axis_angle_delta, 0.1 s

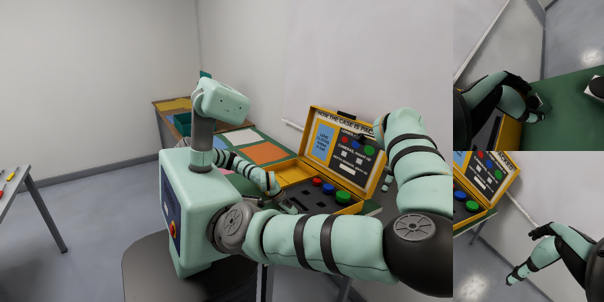R 484 -283 1181, 0 0 -100, 100 0 0, 81, tips 13 -10 103, 18 89 104, 3 90 105. L 384 -13 848, 1 0 -100, -61 79 0, 50, tips 13 -9 105, 18 -71 106, 3 -71 105. Base. Camera -116 -555 1556, 36 81 -46, 90 -43 -4

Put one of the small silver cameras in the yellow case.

right position: 0.0 0.0 0.0; rotation: -0.61 -0.79 -0.01 0.1
left position: 0.0 0.0 -0.7; gripper: 5.0; thumb: 0.0 0.0 0.0; index: 0.0 0.0 0.0; middle: 0.0 0.0 0.0
base: 0.0 0.0 0.0
